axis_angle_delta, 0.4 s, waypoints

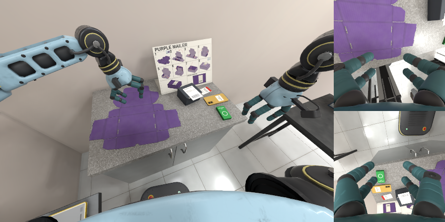R 300 -368 241, 0 0 -100, 0 100 0, 55, tips 19 -37 131, 19 35 131, -19 35 131, -19 -35 131. L 479 72 229, 0 -26 -97, 1 -97 26, 52, tips 19 32 118, 19 -37 122, -19 -37 122, -19 36 122. Base. Camera 127 -14 563, 60 -10 -79, -16 -99 0

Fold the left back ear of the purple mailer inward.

right position: 0.0 0.0 0.0; rotation: -1.00 -0.01 0.10 0.2; gripper: 6.9; thumb: 0.0 -0.6 -0.1; index: 0.0 0.8 -0.2; middle: 0.0 0.8 -0.2; ring: 0.0 -0.8 -0.2
left position: 4.8 8.3 -6.6; rotation: -1.00 -0.04 0.03 10.2; gripper: 4.4; thumb: 0.0 -0.3 -0.5; index: 0.0 0.5 -0.7; middle: 0.0 0.5 -0.7; ring: 0.0 -0.5 -0.7
base: 0.0 0.1 0.0
